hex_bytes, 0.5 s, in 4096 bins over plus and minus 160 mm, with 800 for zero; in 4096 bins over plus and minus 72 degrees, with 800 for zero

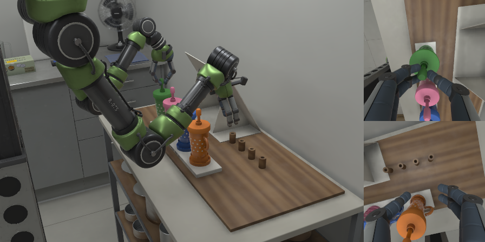R 136 586 1251, 20 98 6, 24 1 -97, 54, tips 0 -36 146, 12 35 147, -12 35 147. L -102 572 1596, -5 100 -2, 97 5 23, 10, tips 0 13 145, 12 -16 146, -12 -12 146. Base. Camera 1698, -2 43 90, 100 4 0

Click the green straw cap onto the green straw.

87A94087D8008008008F38008008008008008008008008007FA7F77BF800800800BEE8008918028007A8802800776801800800800
